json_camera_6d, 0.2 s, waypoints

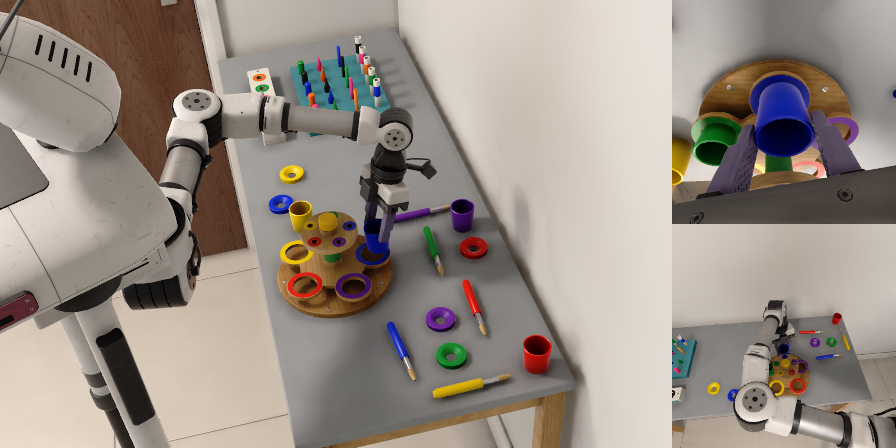R 81 7 1817, -13 81 57, 46 56 -69, 48. Base. Camera 1334, -10 -74 -67
{"arm": {"position": [0.081, 0.007, 1.817], "rotation": [0.881, -0.172, 0.440, 0.455, 0.557, -0.695], "gripper": 0.048}, "base": [0.000, 0.000, 0.000]}

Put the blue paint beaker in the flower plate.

{"arm": {"position": [0.069, 0.012, 1.818], "rotation": [0.885, -0.167, 0.434, 0.448, 0.560, -0.697], "gripper": 0.040}, "base": [0.000, 0.000, 0.000]}
